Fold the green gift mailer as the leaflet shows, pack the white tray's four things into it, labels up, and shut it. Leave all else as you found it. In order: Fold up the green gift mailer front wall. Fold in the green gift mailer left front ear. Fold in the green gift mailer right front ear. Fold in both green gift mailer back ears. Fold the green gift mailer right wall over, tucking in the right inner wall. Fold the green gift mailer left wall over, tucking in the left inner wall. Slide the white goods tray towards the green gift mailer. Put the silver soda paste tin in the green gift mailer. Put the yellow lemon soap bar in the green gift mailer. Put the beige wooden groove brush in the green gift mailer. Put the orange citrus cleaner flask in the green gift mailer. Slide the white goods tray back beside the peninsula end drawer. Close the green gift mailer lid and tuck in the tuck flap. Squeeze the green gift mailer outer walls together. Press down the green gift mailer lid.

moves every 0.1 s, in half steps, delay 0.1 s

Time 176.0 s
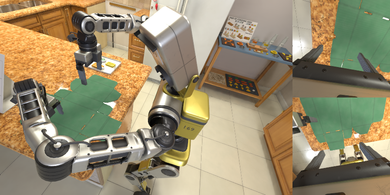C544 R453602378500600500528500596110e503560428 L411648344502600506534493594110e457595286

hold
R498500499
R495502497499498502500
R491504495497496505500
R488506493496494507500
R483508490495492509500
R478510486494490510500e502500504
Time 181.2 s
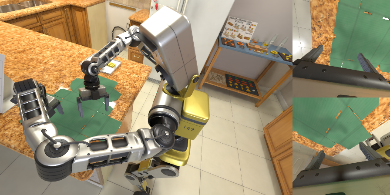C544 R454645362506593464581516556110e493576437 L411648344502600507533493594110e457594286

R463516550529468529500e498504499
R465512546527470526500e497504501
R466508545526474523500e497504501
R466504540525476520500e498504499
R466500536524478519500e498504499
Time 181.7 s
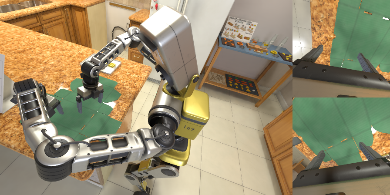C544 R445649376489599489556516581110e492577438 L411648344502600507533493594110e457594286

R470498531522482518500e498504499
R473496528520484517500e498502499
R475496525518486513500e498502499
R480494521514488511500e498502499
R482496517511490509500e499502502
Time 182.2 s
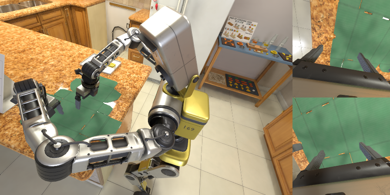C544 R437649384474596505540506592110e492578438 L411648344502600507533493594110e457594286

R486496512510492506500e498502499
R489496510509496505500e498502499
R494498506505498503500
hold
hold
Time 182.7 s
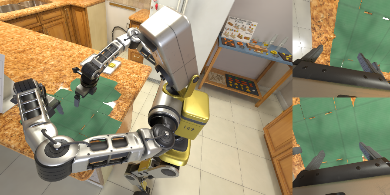C544 R433648387468594511533500594110e492579438 L411648344502600507533493594110e457594286

hold
R501530498500500500470 L502532501500498500460
R501556498 L502560501501498498460
R500546500 L500548500501500498460
R500516500499498502500 L500516500500500500479
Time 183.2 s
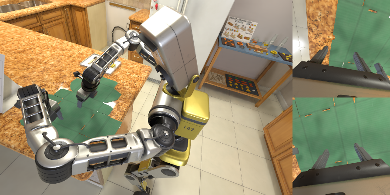C544 R433655387468594512533500594080e490581437 L412656344503600507533493594070e457597285

R502500501
R500498500500500500500
L498500499
R500500500
hold
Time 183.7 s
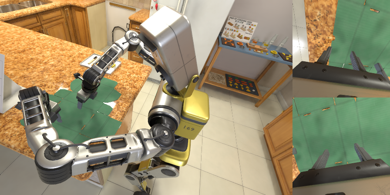C544 R433656387468594511533500594080e490582438 L412656344503600507533493594060e456598285

hold
hold
R500512488 L500512488
R500524477500502500500 L499524478500502500500
R500520481 L499520483
hold
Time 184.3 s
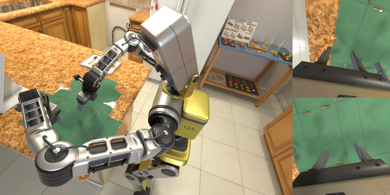C544 R433658385468594511533500594080e489584436 L412659342503600506533493594060e457599284

hold
L500500500
R501504498 L500504500
R500524500 L500522500
R500546500 L499536502
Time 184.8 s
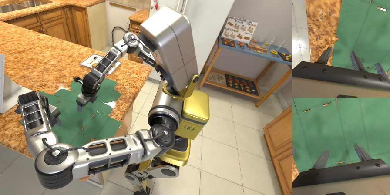C544 R433659384468594511534500594080e488584435 L411660341503600507533493594060e457600283

R500544500 L497530501
R500530500 L499514502
R500520500 L500516500
R500518500 L500526500
R500524500 L498526499
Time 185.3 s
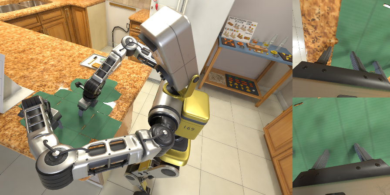C544 R433668384467594512534500594080e487588434 L411666342503600507533493594060e456603284

R500530500 L499518502e498502503
R500534500 L502516508e500496504
R500536500 L504516516e498500508
R500538500 L505514519
L506512520
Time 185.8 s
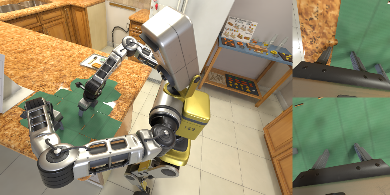C544 R433668384466593512534500594080e487589434 L412669342501600505533495594062e456602285

L504508516
L503504514
L503496514
L503488514
L504478516
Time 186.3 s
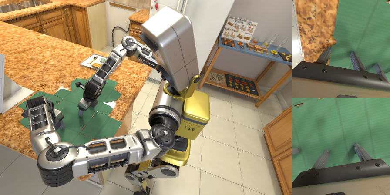C544 R433668384466593512534500594080e487588434 L412668343501600504533495594062e456602285

L505472519
L507468523
L508466529
L510464534
L512468538
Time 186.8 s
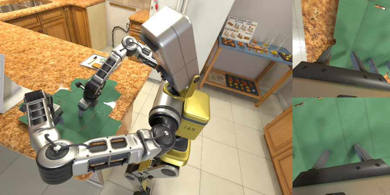C544 R433668384466593512534500594080e487588434 L413660345501600505533495594063e456600286

L514474542
L508480540509502496500
L473484521529502487500
L432492496549502481500
L421528473546500481500
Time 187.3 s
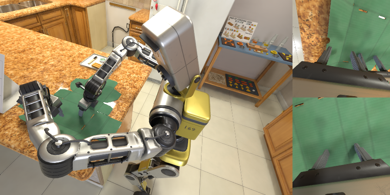C544 R433668384466593512534500594080e487589434 L410652350506598516533483593060e455598288

L442556469532500489500
L475550499516500496500
L499522528
L509488538503500499500
L512466542504500498500
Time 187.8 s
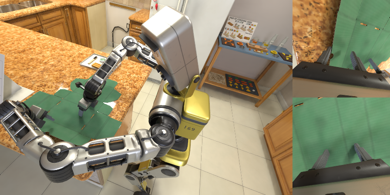C544 R433668384466593512534500594080e487588434 L402660348512593536531462587061e454608288

L514458551507500497500
L517458560508500495500e499478518
L521472569508502495500e497482524
L521486576508502498500
L523506577509500496500
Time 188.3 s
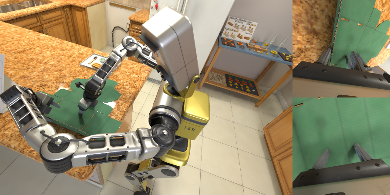C544 R433668384466593512534500594080e487589434 L407651362514590540530457585060e453603293

L522520572508500495500
L517534560
L515542549
L510544534503500499500
L508546529
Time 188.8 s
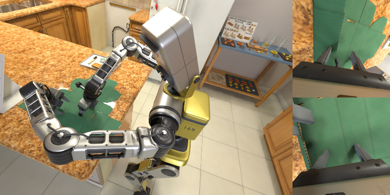C544 R433668384466593512534500594080e487589434 L411655375515589543529454584061e452606299

L509546527
L507540523
R500538500 L507538523
L506534520
R500538500
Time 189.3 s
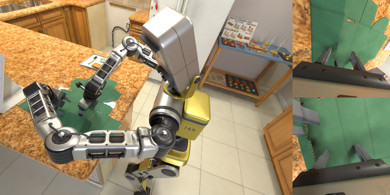C544 R433668384466593512534500594080e487589434 L412657377514590542529456585061e451607300

hold
hold
L504526516
hold
hold
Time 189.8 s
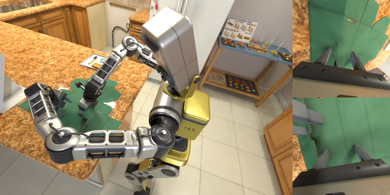C544 R433668384466593512534500594080e487589434 L412659377514589543529455585060e451608301

hold
hold
hold
hold
L498492496489502503500
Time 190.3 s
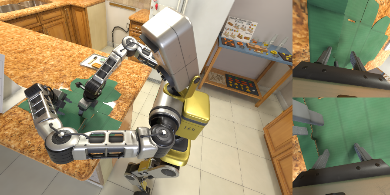C544 R433668384466593512534500594080e487589434 L412660378514589543529455584060e451608300

L490470478474502508500
L477470458459502513500
R502536501 L464486443453500516470
R502524501 L456512431450500516500e501470533
R502508501 L455526428453500516500e502480527
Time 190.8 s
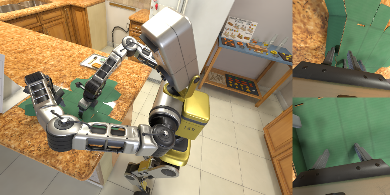C544 R433668384466593512534500594080e487589434 L407654368505599513533486593030e452600306

R500494500 L472520450470500510500
R500484500 L491506480490500505470
R500482500 L499500497
hold
hold
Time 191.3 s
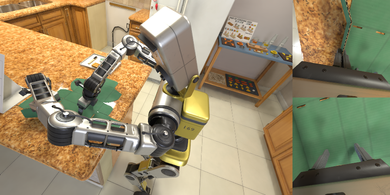C544 R434665384468594511534500594080e487587434 L402658359498600496533505594003e452597309

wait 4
L500504500
R500502500
hold
hold
R519490500490516497500 L515502495500492500500
R537480501482532491500e513482522 L533500488500482500500
R545482504478538489500 L545500483500476500500
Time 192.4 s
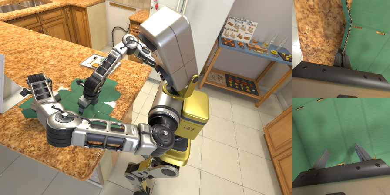C544 R436664384470595509541504591080e488587435 L404658359498600496530505595003e452597308

R546494505477538488500 L553500483501472498500
R546500514477540488500 L563502482501466498500
R545502523478540489500 L574500482500460500500
R542500530478540489500 L587500485498454499500
R537500539478538489500 L594500492498446499500e517480461
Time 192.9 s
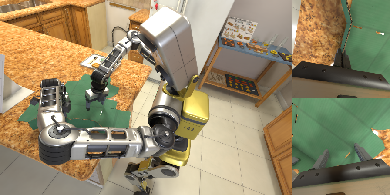C544 R448662388481598498572515568080e492584446 L421658354499600496499504600003e455593295

R525502548477538488500 L598500504501440498500e516476474
R513502555477538488500 L601500515501436498500e511476490
R500502558477538488500 L596500531499434497500e504478509
R488500558478538489500 L589500542499434497500e498478529
R476502555478540489500 L575502553499438497500
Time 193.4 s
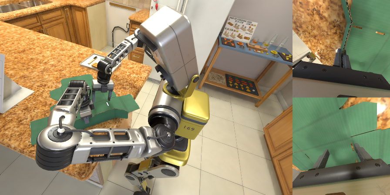C544 R452662401488598482592518534080e501587464 L447658358502600496444504583003e458587290

R469502547478540489500 L563500562501442498500
R465500537478538489500 L550500563501450498500
R465500530478538489500 L540500562501456498500
R469500521478538489500 L528500554501464498500
R472502511478540489500e503512507 L520500547501470498500
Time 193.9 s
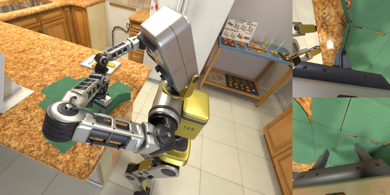C544 R444662412488594467599511496080e507594472 L461658374504600497412505547003e457583304

R476514504478540489500 L514500542500476500500
R479524499480536490500 L510500534502482501500e504490535
R488528500487522494500 L505502519502490501500
R496524500 L501500505501496498500
R501520498
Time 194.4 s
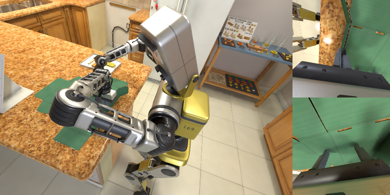C544 R439667413485588456594500467080e507599474 L464658382504600498405504532003e457580314

R500518500
R500524500
R500530500
R500534500
R500538500
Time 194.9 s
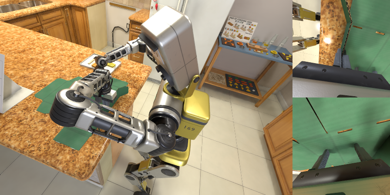C544 R439667413484588455594500467080e507600474 L464658382504600498405504532003e457581314

hold
R500538500503500499500
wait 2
L499500502501500498540
L499500502501500498540
L497500501499500497540
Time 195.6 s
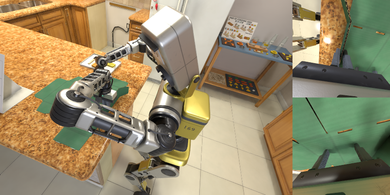C544 R439667413484588455594500467080e507601474 L465658382503600499405504532026e457581314

hold
hold
hold
L501488487511500505516
L510464464533502515500
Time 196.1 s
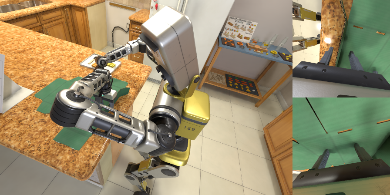C544 R439667413484588454594500467080e507601474 L465657382504600499405504532064e457581314

L521450443543504514500
L528454431540504508500
L532468424522502490500
L540486415502502471500
L540506412487502459500
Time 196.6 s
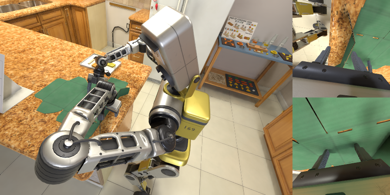C544 R439667413484588455594500467080e507601474 L473647364501596528406491533066e465580281

L534524418484500457500e522540441
L519550439487500468500e510538464
L496578472493500484500e493538489
L471570487498500496500e491528499
L445532483500500504500
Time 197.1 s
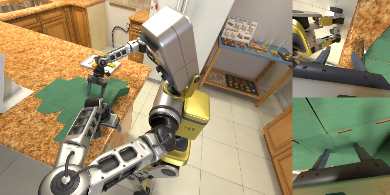C544 R439667413484588455594500467080e507601474 L478658349525595520407518533066e469591268

L430502483504500512500
L430492499506500518500
L437492518506500520500
L446492535506500520500
L459494548508500521500
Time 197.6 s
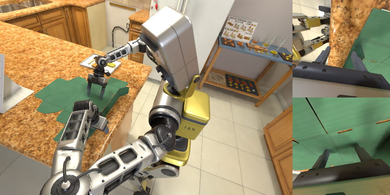C544 R439667413484588455594500467080e507601474 L462659349512596524406503533066e469594266

L472494561508500521500
L489496564506500518500e475474548
L503498560504500512500e478474552
L515502552
L521504546
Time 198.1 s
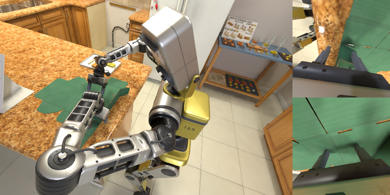C544 R439667413484588455594500467080e507601474 L459657364497596529406487533066e463588277

L516504535500500500460
L507502519500500500460
L500502504501500498460
L497504498501500498484
hold
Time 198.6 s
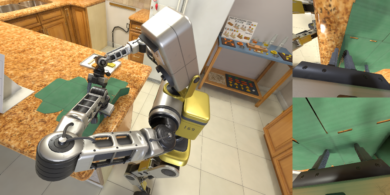C544 R439667413484588454594500467080e507601474 L462657370496595530406486532013e460586284

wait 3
L497502501500500500500
hold
L497502501
hold
L497502501500500500500
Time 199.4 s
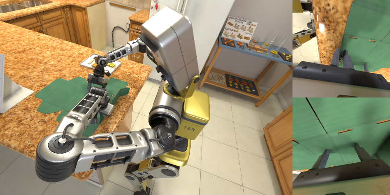C544 R439667413484588455594500467080e507601474 L462657370495595530406485532013e461587284

hold
hold
hold
L497502501499500497540
L498504499498502496540
L499504497498502496540
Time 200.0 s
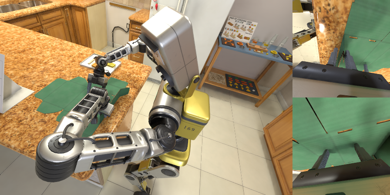C544 R439667413484588455594500467080e507601474 L462657370496595530406486532039e461587284

L498504499498500499513
L496502495498500499500
L483496478
L473488460
L477474453499500497500
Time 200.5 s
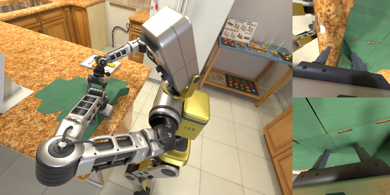C544 R439667413484588454594500467080e507601474 L461657366497596529406487533066e461587282

R501534498 L487462457499500495500
R503520495 L494456471
R510496492505500499480 L496462488497510498540
R530458493508500498500 L489478510492544505540
R549420500511500497503 L482494526487578511527e471486555
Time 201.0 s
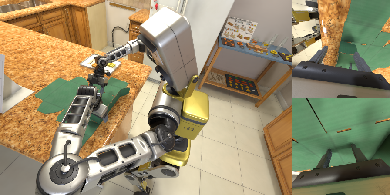C544 R440666412485589457594500467060e507600474 L458647359500596527409489539098e467587272

R562408505514500497500 L479502534486592512500
R573422507513500494500 L476502535486596512500
R592450502509498489500e551460520 L475502534486596512500
R608478500507498485500e554474523 L475502534484596514500
R615494500505498484500e554486526 L473502533486596515500
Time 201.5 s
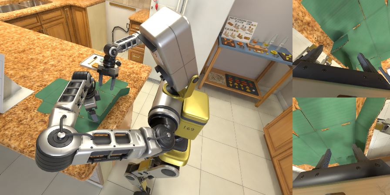C544 R460647413490593466594498467066e518586478 L452646367506599510471492595110e459586288

R618498499504498486500e555494524 L472510530487590513500
R619500497504498486500e556496523 L481534524490566508500
R618504499505498484500 L489560514494542506500
R612512500505498484500 L494582506498520503500
R597528503504500486500 L497588501
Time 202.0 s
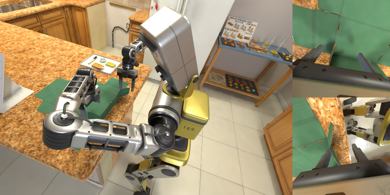C544 R491647412502595469594487467066e533585484 L447655374500600499533501595110e454590303

R552564506501500491500 L500572500e492526505
R511586509 L500548500
R496560507 L500528500
L500520500
L501524498
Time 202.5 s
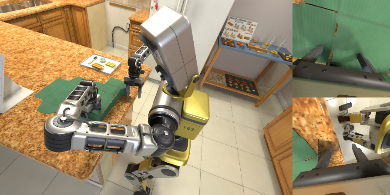C544 R500661414507595470593483467066e536591488 L447668374500600500533500594110e452596304

R493500507 L501530498
R480498532502500504500 L501534498
R466494552504500509500 L501538498
R449490549506500518500e528504508
R440490534506500520500e507490497
